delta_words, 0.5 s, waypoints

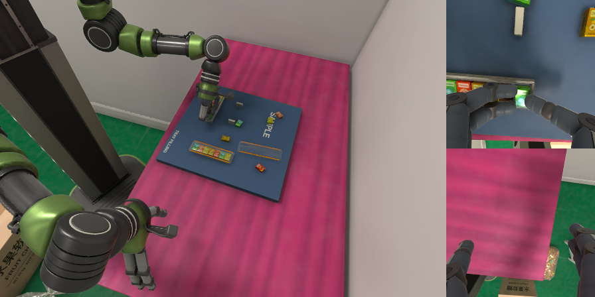R -124 567 142, 16 99 -4, -8 -3 -100, 126, tips 0 -75 146, 12 74 147, -12 74 147. L -25 683 624, 0 100 0, -35 0 -94, 8, tips 0 13 129, 12 -12 130, -12 -12 130. Base. Camera 716, 3 82 58, 100 -4 0

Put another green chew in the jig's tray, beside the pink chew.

R right 0 L right 0 tipaway 0 open 6t500503500i500497500m500497500 B500500500
